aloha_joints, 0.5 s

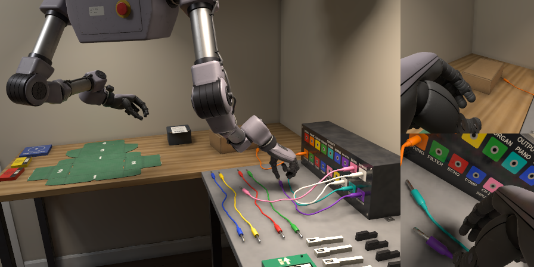R joints -31 13 87 -35 -45 97, 236 -437 56, 8 2 -100, 43 -90 2, 23, tips 15 28 124, 22 66 125, 5 66 125, -11 40 66, -27 38 59. L joints -43 5 135 52 -46 -11, 258 131 253, 11 -66 -75, -97 8 -21, 22, tips 15 -28 124, 22 -65 125, 5 -66 125, -11 -40 66, -27 -38 59. Torso joints 685. Base. Camera -987 -615 596, 89 36 -29, 36 -93 -6
[-0.758, 0.092, 2.349, 0.899, -0.799, -0.197, 0.23, 0.015, -0.028, 0.124, 0.022, -0.065, 0.125, 0.005, -0.066, 0.125, -0.011, -0.040, 0.066, -0.027, -0.038, 0.059, -0.533, 0.226, 1.517, -0.603, -0.785, 1.694, 0.24, 0.015, 0.028, 0.124, 0.022, 0.066, 0.125, 0.005, 0.066, 0.125, -0.011, 0.040, 0.066, -0.027, 0.038, 0.059, 0.685, 0.000, 0.000, 0.000]

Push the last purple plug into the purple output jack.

[-0.757, 0.094, 2.349, 0.900, -0.798, -0.196, 0.23, 0.014, -0.029, 0.125, 0.022, -0.065, 0.125, 0.005, -0.067, 0.125, -0.011, -0.040, 0.066, -0.027, -0.038, 0.059, -0.493, 0.202, 1.463, -0.631, -0.795, 1.734, 0.24, 0.015, 0.028, 0.124, 0.022, 0.066, 0.125, 0.005, 0.066, 0.125, -0.012, 0.040, 0.066, -0.027, 0.038, 0.059, 0.685, 0.000, 0.000, 0.000]
